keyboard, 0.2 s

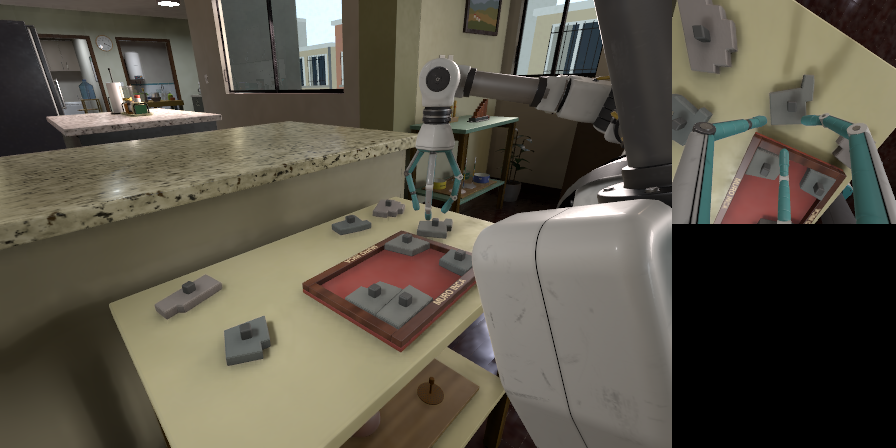R 216 295 757, 0 100 0, 65 0 -76, 60, tips 0 -36 199, 32 18 200, -31 18 200. Base. Camera 1104, -1 39 92, 100 4 0

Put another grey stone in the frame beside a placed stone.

> d10 f1 w12 q14
